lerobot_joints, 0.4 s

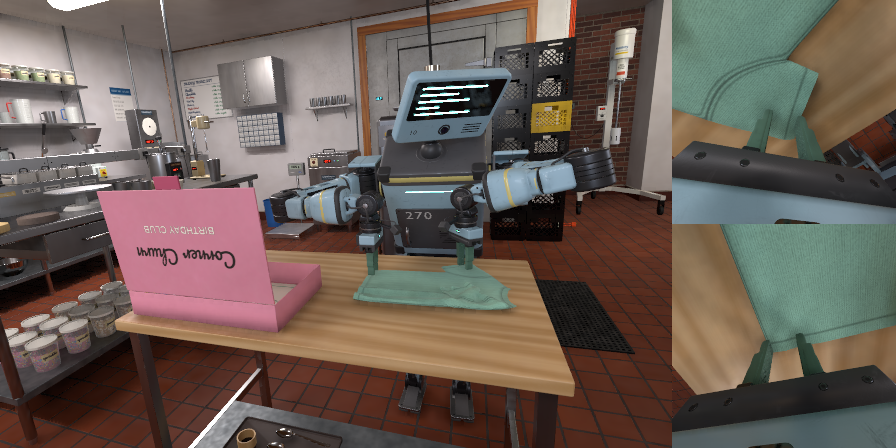R joints 117 45 -85 133 84 -94 -2, 387 -161 14, 1 0 -100, 100 -1 1, 34. L joints 139 31 -106 144 88 -75 55, 304 110 14, 1 0 -100, -83 -55 0, 32. Torso joints 255. Base. Camera 1458 125 436, -91 -34 -24, -33 94 -7
{"right_j1.pos": 117.4, "right_j2.pos": 44.8, "right_j3.pos": -84.6, "right_j4.pos": 133.0, "right_j5.pos": 84.5, "right_j6.pos": -93.8, "right_j7.pos": -1.7, "right_grip.pos": 31, "left_j1.pos": 138.9, "left_j2.pos": 31.0, "left_j3.pos": -106.3, "left_j4.pos": 143.7, "left_j5.pos": 88.5, "left_j6.pos": -75.4, "left_j7.pos": 55.0, "left_grip.pos": 29, "t1.pos": 255.3, "forward.pos": 0.0, "left.pos": 0.0, "turn_left.pos": 0.0}

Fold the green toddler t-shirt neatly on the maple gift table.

{"right_j1.pos": 117.1, "right_j2.pos": 44.8, "right_j3.pos": -84.7, "right_j4.pos": 132.8, "right_j5.pos": 84.3, "right_j6.pos": -93.5, "right_j7.pos": -1.9, "right_grip.pos": 31, "left_j1.pos": 138.7, "left_j2.pos": 31.1, "left_j3.pos": -106.7, "left_j4.pos": 143.7, "left_j5.pos": 87.9, "left_j6.pos": -75.4, "left_j7.pos": 55.0, "left_grip.pos": 32, "t1.pos": 255.0, "forward.pos": 0.1, "left.pos": -0.1, "turn_left.pos": 0.0}
